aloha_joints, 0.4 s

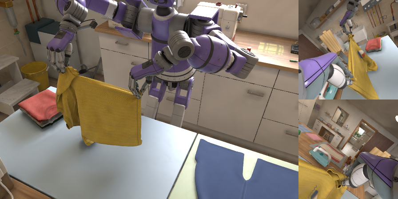R joints 151 46 -117 104 -106 55 -119, 585 -167 375, 26 2 -97, 96 7 26, 1, tips 18 34 126, 21 51 126, 4 50 125, -12 47 122. L joints 106 48 -63 95 100 -71 -13, 533 122 333, 8 -12 -99, -51 85 -14, 0, tips 14 -40 124, 22 -51 126, 2 -48 125, -12 -47 122. Torso joints 480. Base. Camera 1155 478 850, -71 -36 -61, -45 89 0
[1.857, 0.845, -1.097, 1.649, 1.742, -1.232, -0.230, 0.00, 0.014, -0.040, 0.124, 0.022, -0.051, 0.126, 0.002, -0.048, 0.125, -0.012, -0.047, 0.122, 2.628, 0.807, -2.047, 1.814, -1.853, 0.964, -2.075, 0.01, 0.018, 0.034, 0.126, 0.021, 0.051, 0.126, 0.004, 0.050, 0.125, -0.012, 0.047, 0.122, 0.480, 0.000, 0.000, 0.000]

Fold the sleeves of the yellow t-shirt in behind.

[1.899, 0.789, -1.082, 1.525, 1.729, -1.258, -0.306, 0.00, 0.020, -0.076, 0.104, 0.019, -0.026, 0.113, 0.005, -0.038, 0.119, -0.012, -0.047, 0.122, 2.615, 0.706, -2.026, 1.779, -1.909, 0.972, -1.976, 0.00, 0.020, 0.074, 0.106, 0.019, 0.029, 0.115, 0.005, 0.039, 0.120, -0.012, 0.047, 0.122, 0.480, 0.000, 0.000, 0.000]
